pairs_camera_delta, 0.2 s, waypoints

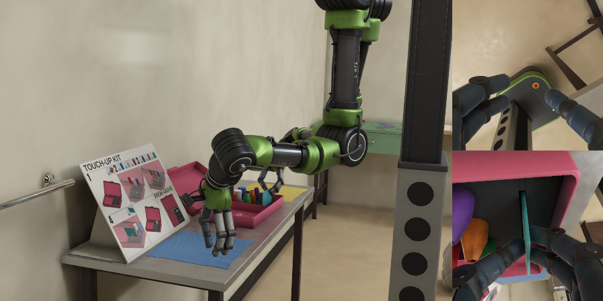R 164 151 2074, -19 88 -43, 94 3 -33, 0, tips 0 -9 145, 12 8 146, -12 7 146. L -26 211 1220, -2 98 17, -49 -16 86, 34, tips 0 26 146, 12 -25 147, -12 -25 147. Base. Camera 1418, 2 -99 -17

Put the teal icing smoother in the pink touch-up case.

R: position x=+0 y=+8 z=+1 grip=+1 thumb thumb_x=+0 thumb_y=+10 thumb_z=-4 index index_x=+0 index_y=-9 index_z=-4 middle middle_x=+0 middle_y=-10 middle_z=-5 | L: position x=+0 y=+0 z=+0 grip=-1 thumb thumb_x=+0 thumb_y=+0 thumb_z=+0 index index_x=+0 index_y=+1 index_z=+0 middle middle_x=+0 middle_y=+1 middle_z=+0 | base forward=+0 left=+0 turn_left=+0.0
